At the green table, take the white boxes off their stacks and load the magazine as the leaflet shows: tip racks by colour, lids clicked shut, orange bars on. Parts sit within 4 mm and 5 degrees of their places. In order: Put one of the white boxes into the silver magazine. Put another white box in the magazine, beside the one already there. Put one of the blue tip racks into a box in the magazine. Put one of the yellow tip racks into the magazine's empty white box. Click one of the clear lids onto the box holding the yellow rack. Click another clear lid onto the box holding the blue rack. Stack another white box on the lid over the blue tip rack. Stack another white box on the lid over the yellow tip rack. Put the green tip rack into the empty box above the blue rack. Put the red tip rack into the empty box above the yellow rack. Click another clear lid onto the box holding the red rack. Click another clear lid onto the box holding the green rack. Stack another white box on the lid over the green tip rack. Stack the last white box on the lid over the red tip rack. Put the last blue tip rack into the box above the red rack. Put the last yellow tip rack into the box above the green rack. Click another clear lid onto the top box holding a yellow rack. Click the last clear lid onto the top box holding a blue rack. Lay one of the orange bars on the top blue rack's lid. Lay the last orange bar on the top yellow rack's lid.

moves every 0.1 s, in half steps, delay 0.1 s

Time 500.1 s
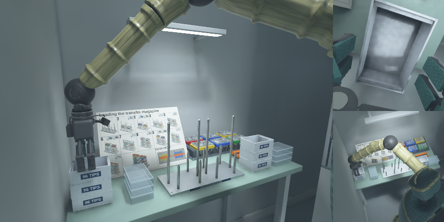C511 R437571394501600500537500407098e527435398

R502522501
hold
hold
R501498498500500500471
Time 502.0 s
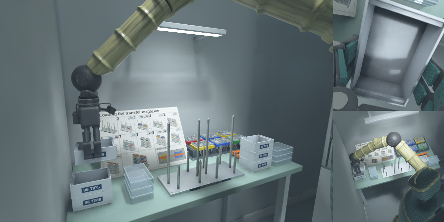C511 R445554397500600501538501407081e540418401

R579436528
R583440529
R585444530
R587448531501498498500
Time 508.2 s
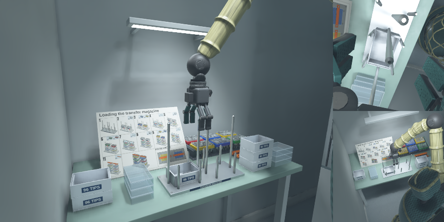C511 R539545430500600500540500409097e612390423

R605494539e594492507
R605500539e591498508
R605504539e587500506
R603508538e585502502
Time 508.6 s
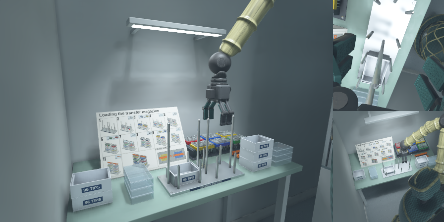C511 R561544439500600500540500409097e633389425

R603512538e582506500
R603514538e579508501
R603518538e574510500
R603522538e568512499
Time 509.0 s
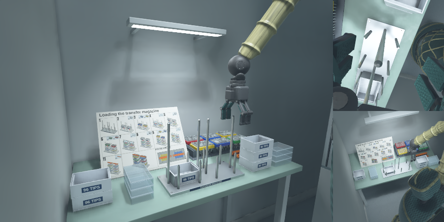C511 R583546447500600500540500409097e652391425

R602528540e563516500
R592536534e531510502
R576546529e486502508
R550546521
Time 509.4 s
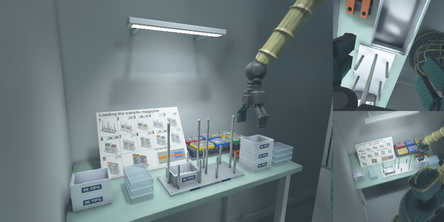C511 R602552454500600500540500409097e662394425

R523538509
R506524501
hold
hold
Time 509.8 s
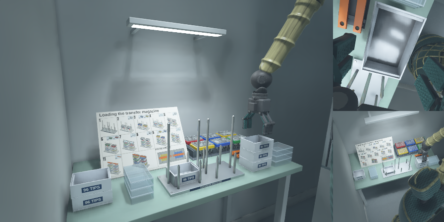C511 R609560457501600500540500408097e656396429

hold
hold
hold
R500508500
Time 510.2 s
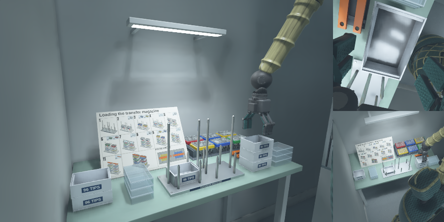C511 R608560457501600500540500408097e656396429

R499518497
R498534499
R498546499
R500548500
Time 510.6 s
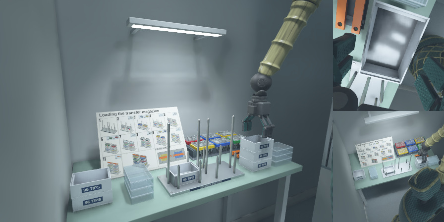C511 R608566457501600500540500409097e648399434

R500542500
R501530498
R501520498
hold
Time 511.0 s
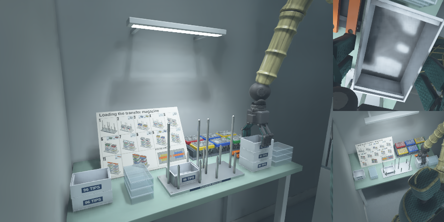C511 R608574457501600500540499408097e641402438

hold
hold
R498500499500500500471
R498500499
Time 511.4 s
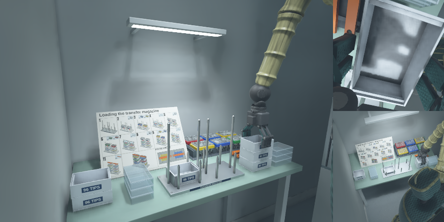C511 R608575457501600500540500409096e639402439

hold
hold
hold
hold
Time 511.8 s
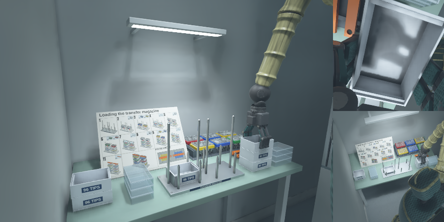C511 R608575457501600500540500409081e639402439

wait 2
R501488498
R501474498
R498450499e561476469
R497426498e579466454
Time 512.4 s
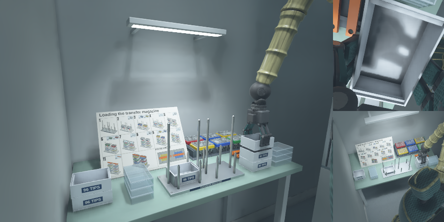C511 R608569457501600500540500409081e646399435

R490408497e586460442
R484398495e561452429
R476398493e527446423
R467400489e496440421
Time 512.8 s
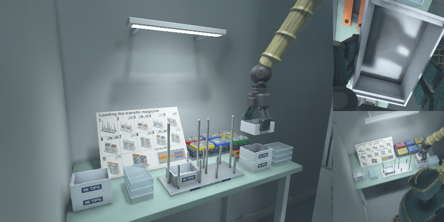C511 R606548456501600500540500408081e658389420

R455404485e451430415
R444410481e415428408
R430420477e410440416
R419432475500500500500e418456430
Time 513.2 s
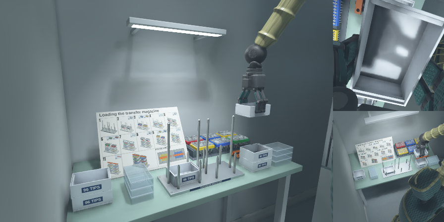C511 R594529452501600500540500408081e644375401

R411450473e422470447
R405466471
R399484470
R400500468
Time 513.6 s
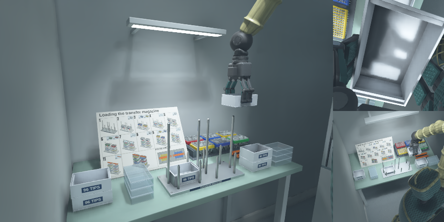C511 R574521446501600501540500408081e628370393

R412522471
R430534477
R461536488
R486528496
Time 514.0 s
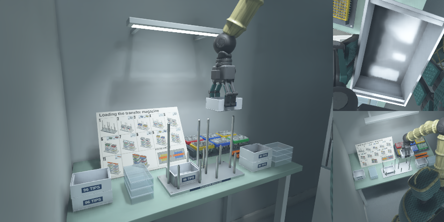C511 R560527441502600500540500408081e615372395

R498516499
hold
hold
hold
